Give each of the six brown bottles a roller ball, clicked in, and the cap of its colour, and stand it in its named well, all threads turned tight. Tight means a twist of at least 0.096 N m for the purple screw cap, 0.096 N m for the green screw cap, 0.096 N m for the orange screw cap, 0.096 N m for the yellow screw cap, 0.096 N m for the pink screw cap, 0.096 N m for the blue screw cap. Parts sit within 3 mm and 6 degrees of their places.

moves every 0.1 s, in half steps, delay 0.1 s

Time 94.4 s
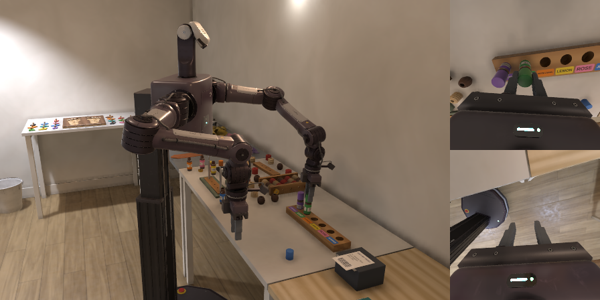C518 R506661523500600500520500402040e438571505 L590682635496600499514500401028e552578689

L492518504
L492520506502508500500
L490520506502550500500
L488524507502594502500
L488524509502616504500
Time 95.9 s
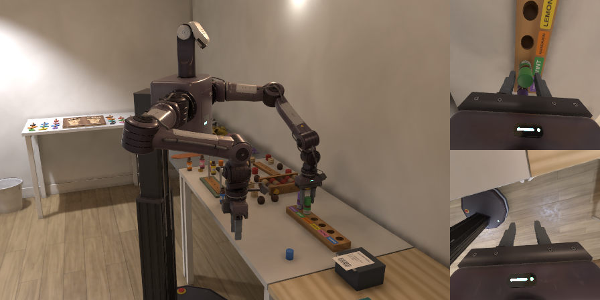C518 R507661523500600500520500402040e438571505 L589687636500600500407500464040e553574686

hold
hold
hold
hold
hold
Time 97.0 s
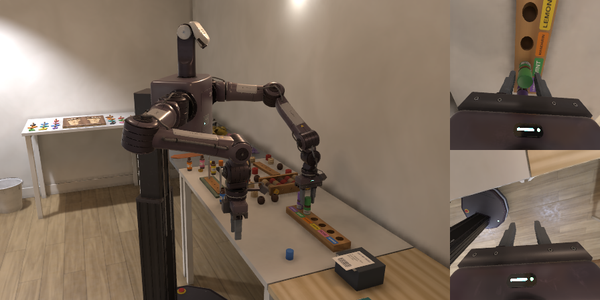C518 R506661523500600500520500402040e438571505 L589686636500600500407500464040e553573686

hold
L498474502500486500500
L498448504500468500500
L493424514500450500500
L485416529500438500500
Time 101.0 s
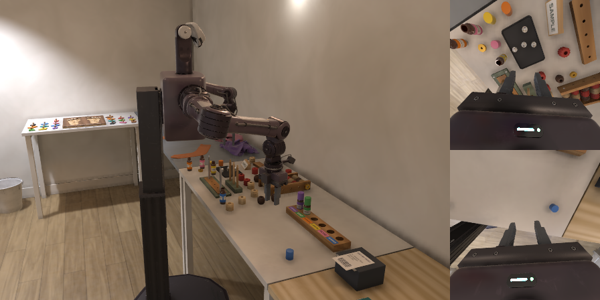C518 R544661590500600500562500421040e489571540 L500661779500600500599500487040e437572797

B489534581
B489534582
B488534582
B488534581
B489534581
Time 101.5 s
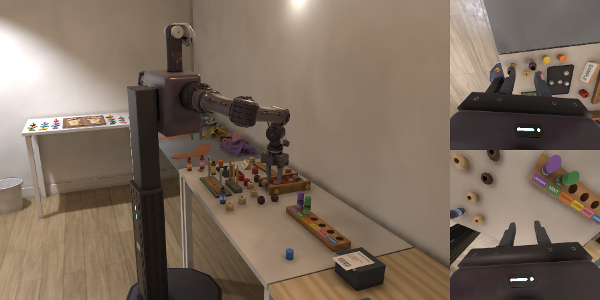C518 R551661642500600500583500444040e514571576 L451661808500600500598500519040e386572806

B489533579
B489532577
B490530573
B491529569
B491527565
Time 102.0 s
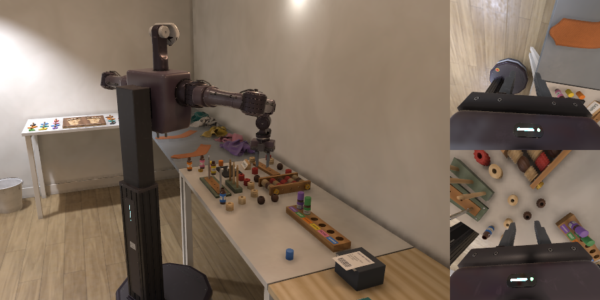C518 R542660690500600500596500471040e526571618 L398661820500600500589500546040e335572798

B492525560
B493523554
B494521549
B495518543
B496515536
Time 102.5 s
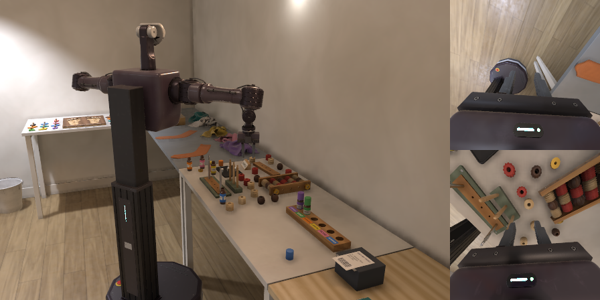C518 R527660722500600500600500492040e526571649 L358661819500600500577500564040e301572784

B497512528
B497509521
B498505513
B499502506
hold
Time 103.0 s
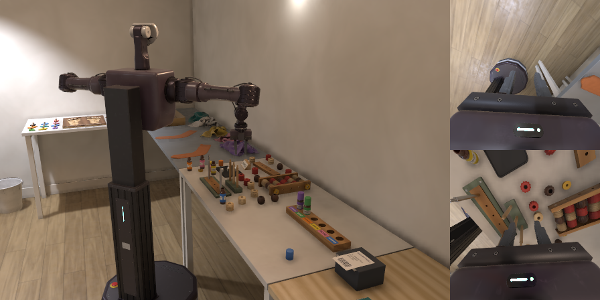C518 R520660734501600500600499501040e525571664 L343661816500600500571500571040e287572775

hold
hold
L498500498
hold
hold
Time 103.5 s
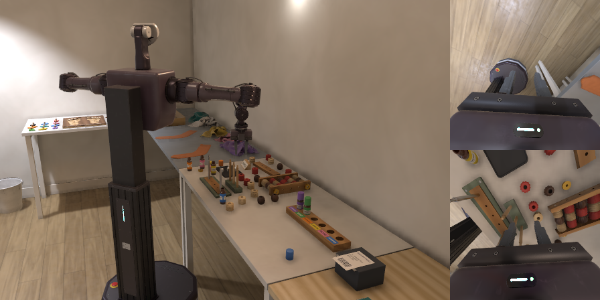C518 R520661734500600500600500501040e525571664 L344661816500600500571500571040e287572774

hold
hold
R497502520500484500490
R492508546500464500500
R489524568500446500500
R489540580500432500500
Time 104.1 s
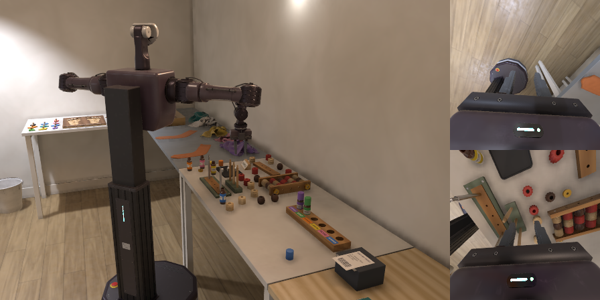C518 R519661739500600500599500514040e527572669 L343661815500600500571500571040e286572774

R488550584500426500500
R489552582502424500500
R489552580502424498500e498514596
R489554580502424498500
R489552582500424498500
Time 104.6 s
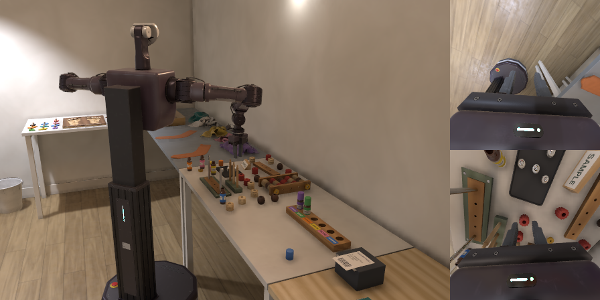C518 R517675762500600500567500574030e529577695 L343661816500600500571500571040e286572774

R487554580500424500500
R489550572502422500500
R491542560502424500500
R494532544502434500500
R497524528502446500500
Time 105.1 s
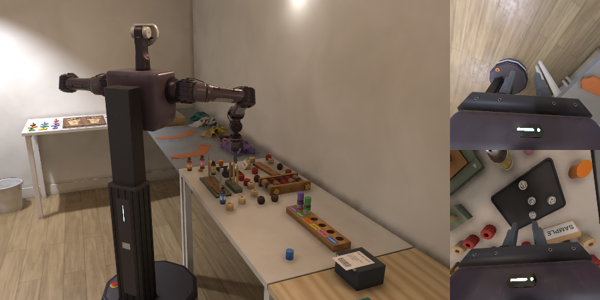C518 R515689783500600500501500600030e523582719 L343661816500600500571500571040e286572774

R500512510500468498500
hold
R500498498
hold
hold
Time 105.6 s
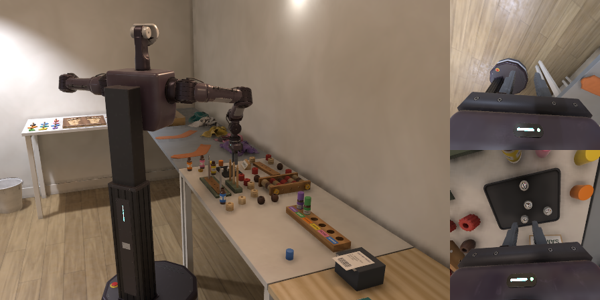C518 R514693787501600500475500597030e521583725 L343661816500600500571500571040e286572774

hold
R502500496
hold
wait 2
R500520496500500502500
R500540496e485518517
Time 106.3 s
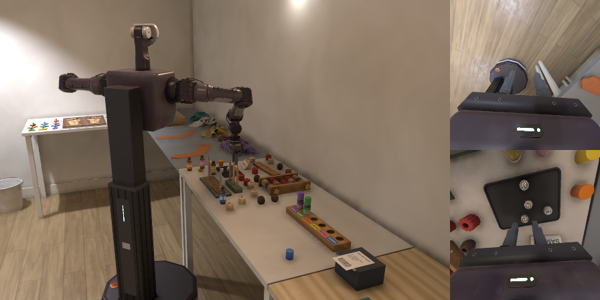C518 R514693787501600500475500597030e521583725 L343661816500600500571500571040e286572774

R502540496
R502526498502500500500
R500512498
hold
hold
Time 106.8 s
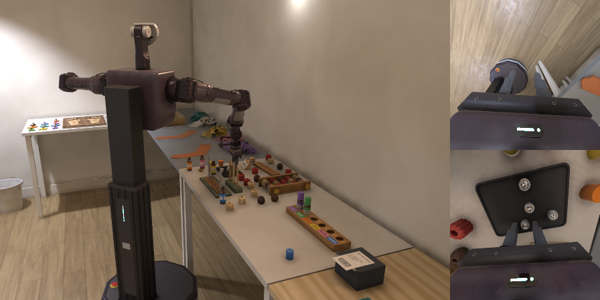C518 R515701787500600500475500597030e519587727 L343661816500600500571500571040e286571774

R500498498500500500470
hold
hold
hold
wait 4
R498474496500482502500
